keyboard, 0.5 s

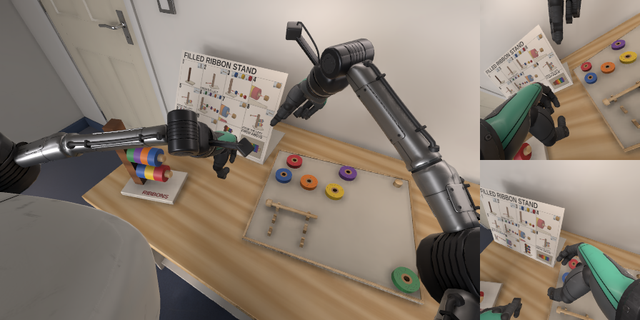R 83 350 477, -59 81 0, 41 30 86, 57, tips 15 11 125, 24 83 125, 6 83 125, -10 40 66, -21 39 59. L -47 439 391, 5 100 -1, -34 1 -94, 10, tips 17 -30 106, 17 -65 108, 6 -43 74, -10 -40 66, -22 -39 60. Base. Camera 601, -3 72 69, 100 4 0

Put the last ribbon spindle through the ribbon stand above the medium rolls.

R> x1 L> d103 f43 s24 i1 e2 j2
